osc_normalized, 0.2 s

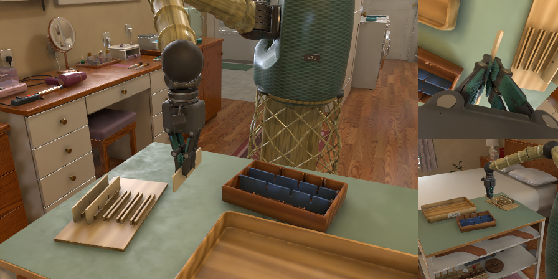R 928 -358 128, 1 0 -100, -25 -97 0, 3. Camera 1672 -229 500, -92 -9 -38, -10 100 -1

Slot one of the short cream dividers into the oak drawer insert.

[-0.063, 0.332, -0.001, 0.001, -0.006, -0.087, 1.00]
